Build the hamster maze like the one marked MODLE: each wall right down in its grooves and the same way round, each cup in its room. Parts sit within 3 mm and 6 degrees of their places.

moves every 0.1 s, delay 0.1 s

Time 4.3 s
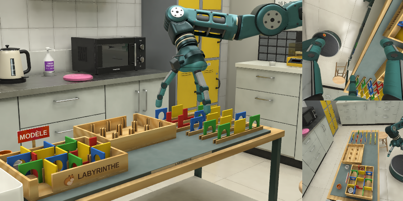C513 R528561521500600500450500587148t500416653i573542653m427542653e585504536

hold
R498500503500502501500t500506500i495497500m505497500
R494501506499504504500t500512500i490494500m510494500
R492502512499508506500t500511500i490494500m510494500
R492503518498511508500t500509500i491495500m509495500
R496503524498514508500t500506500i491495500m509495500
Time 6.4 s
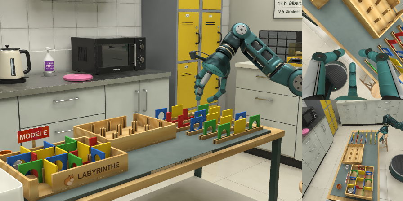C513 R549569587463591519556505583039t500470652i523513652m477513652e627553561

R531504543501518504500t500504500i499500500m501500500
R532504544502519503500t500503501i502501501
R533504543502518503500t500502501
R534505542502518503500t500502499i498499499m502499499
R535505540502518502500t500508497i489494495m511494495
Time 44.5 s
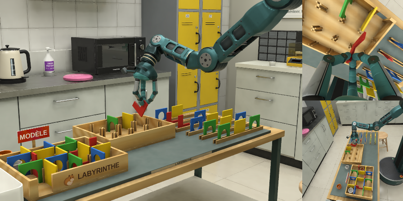C513 R495585637497600497575504566002t500487652i507504650m493504650e557539605

Ri493487493m505487494
R500499500i493487493m505487494
Ri493487493m505487494e499506501
Ri493487493m505487494e498511502
Ri493487493m505487494e498513502
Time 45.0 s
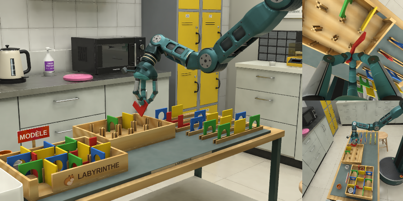C513 R495585636497600497575504566002t500487652i507504650m493504650e557541605

Ri493487493m505487494e497513503
R500500500i493487493m505487494e497513503
Ri493487493m505487494e497511502
R500500500i493487493m505487494e498507502
Ri493487493m505487494e499504501
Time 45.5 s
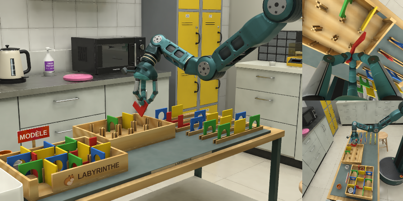C513 R495585637497600497575504566002t500487652i507504650m493504650e556547606

Ri493487493m505487494
Ri493487493m505487494
Ri493487493m505487494
Ri493487493m505487494
Ri493487493m505487494
R500500500i493487493m505487494
Ri493487493m505487494e499503501
R500499500i493487493m505487494e498507502
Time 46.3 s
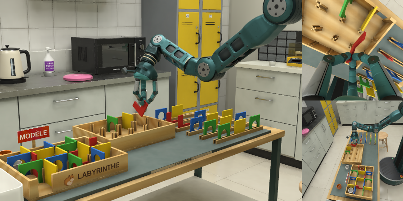C513 R495585637497600497575504566002t500487652i507504650m493504650e556548607

Ri493487493m505487494e497510503
Ri493487493m505487494e497511503
Ri493487493m505487494e496511503
R500500500i493487493m505487494e497510503
Ri493487493m505487494e497508503
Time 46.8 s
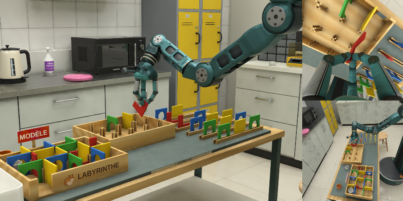C513 R495585637497600497575504566002t500487652i507504650m493504650e554554608

R500500500i493487493m505487494
Ri493487493m505487494
Ri493487493m505487494
Ri493487493m505487494
Ri493487493m505487494
Ri493487493m505487494
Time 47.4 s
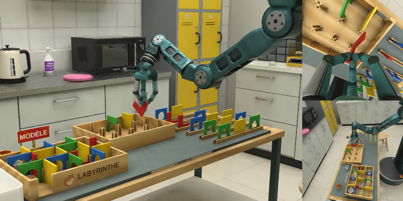C513 R495585637497600497575504566002t500487652i507504650m493504650e554555608

Ri493487493m505487494
Ri493487493m505487494e499503501
R500499499i493487493m505487494e498506502
Ri493487493m505487494e497508503
Ri493487493m505487494e496509504
Ri493487493m505487494e496509504
